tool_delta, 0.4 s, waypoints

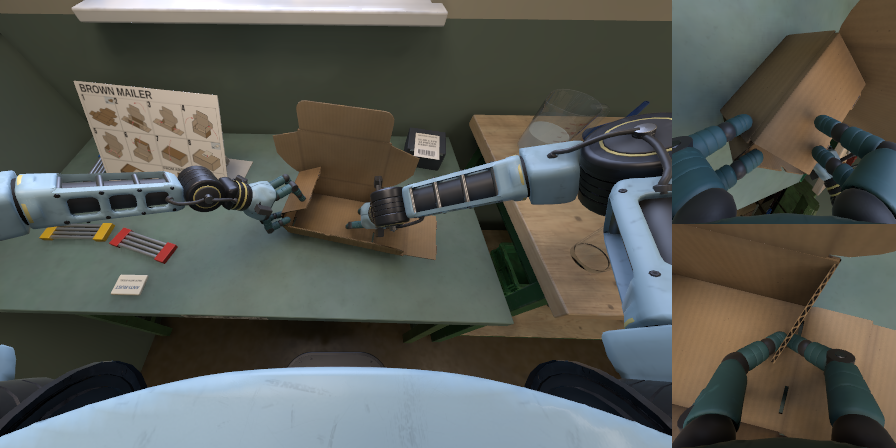R 103 565 379, 0 88 47, 100 -1 3, 0, tips 22 -3 130, 19 9 131, -19 68 128, -19 -67 125. L -108 492 368, 62 70 34, 53 -70 48, 58, tips 19 36 119, 19 -38 119, -19 -29 113, -19 38 119. Base. Head 0 57. Camera 585, 0 84 54, 100 0 0

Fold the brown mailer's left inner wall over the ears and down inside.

R493501510503501499500t497523484i500461469m500496502r500502500 L497496513518506513501t500500500i500497500m500488508r500499500 B500500500 E500500
